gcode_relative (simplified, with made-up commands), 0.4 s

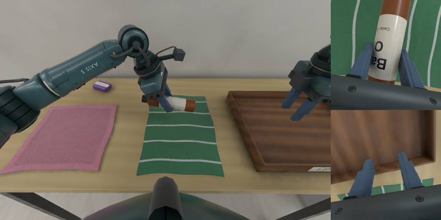R 411 -349 148, -1 0 -100, -100 3 1, 38. L 469 -11 123, 1 -41 -91, -99 11 -6, 38. Base. Head 0 45. Camera 111 0 445, 71 0 -70, 0 -100 0

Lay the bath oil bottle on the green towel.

T2 G91 G1 X-16.4 Y-33.1 Z-0.2 A-4.1 B3.6 C3.3 S30.9
